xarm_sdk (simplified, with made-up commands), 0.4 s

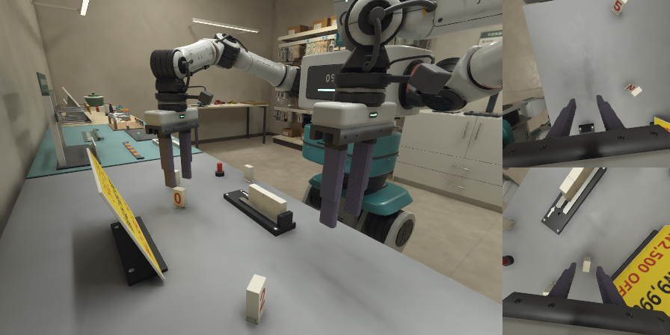R 571 -89 83, 0 0 -100, 84 54 0, 50. L 425 275 119, 0 0 -100, 100 5 0, 51. Base. Camera 729 479 303, -52 -79 -32, -84 54 2
right.set_servo_cartesian([570.6, -89.1, 83.4, -179.9, -0.2, 123.0])
right.set_gripper_position(330)
left.set_servo_cartesian([425.3, 275.1, 118.9, 179.8, -0.2, 92.6])
left.set_gripper_position(337)
base.move(0.0, 0.0, 0.0)

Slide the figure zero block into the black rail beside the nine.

right.set_servo_cartesian([570.7, -89.1, 43.4, -179.9, -0.2, 123.0])
right.set_gripper_position(271)
left.set_servo_cartesian([425.3, 274.9, 119.0, 179.8, -0.2, 92.6])
